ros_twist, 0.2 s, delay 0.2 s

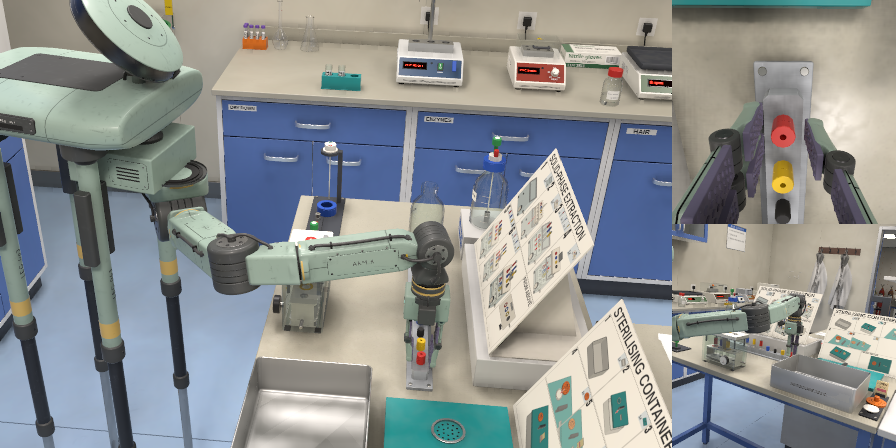R 817 -145 58, 0 0 -100, -98 -21 0, 32. Base. Camera 992 -1361 1026, -25 84 -49, 95 30 3

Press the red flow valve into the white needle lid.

twist: {linear: {x: 0.001, y: 0.000, z: -0.002}, angular: {x: 0.00, y: 0.00, z: 0.00}}
gripper: {position: 0.007}
cmd_vel: {linear: {x: 0.000, y: 0.000}, angular: {z: 0.00}}
